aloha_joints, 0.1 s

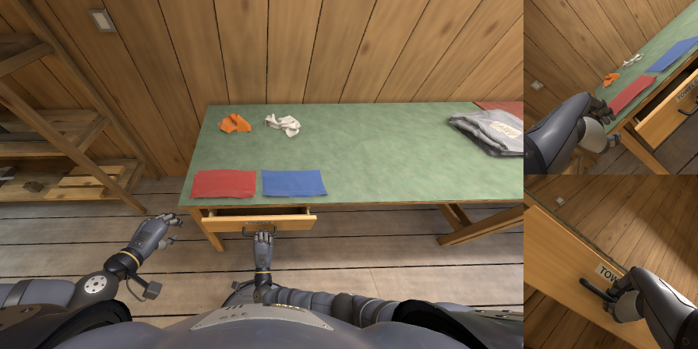R joints 8 1 -84 47 -96 -85 134, 390 14 693, 88 1 -48, 48 2 88, 0, tips 16 40 124, 22 53 126, 5 50 125, -13 56 121, -28 55 110. L joints 24 91 -91 143 -53 -51 114, 324 270 912, 41 -10 -91, -88 21 -42, 22, tips 15 -28 124, 21 -66 125, 4 -66 125, -13 -66 122, -28 -68 109. Torso joints 748. Base. Head 0 52. Camera 128 1 1453, 61 0 -79, 0 -100 0
[0.415, 1.596, -1.596, 2.494, -0.925, -0.882, 1.993, 0.23, 0.015, -0.028, 0.124, 0.021, -0.066, 0.125, 0.004, -0.066, 0.125, -0.013, -0.066, 0.122, -0.028, -0.068, 0.109, 0.132, 0.022, -1.463, 0.818, -1.672, -1.487, 2.339, 0.00, 0.016, 0.040, 0.124, 0.022, 0.053, 0.126, 0.005, 0.050, 0.125, -0.013, 0.056, 0.121, -0.028, 0.055, 0.110, 0.748, 0.000, 0.000, 0.000, 0.000, 0.907]

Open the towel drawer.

[0.412, 1.598, -1.599, 2.497, -0.934, -0.887, 1.996, 0.23, 0.015, -0.027, 0.124, 0.021, -0.066, 0.125, 0.004, -0.065, 0.125, -0.013, -0.066, 0.122, -0.028, -0.068, 0.109, 0.114, 0.033, -1.469, 0.843, -1.674, -1.495, 2.335, 0.00, 0.020, 0.070, 0.108, 0.019, 0.033, 0.117, 0.005, 0.042, 0.120, -0.012, 0.052, 0.120, -0.028, 0.051, 0.109, 0.748, 0.000, 0.000, 0.000, 0.000, 0.907]
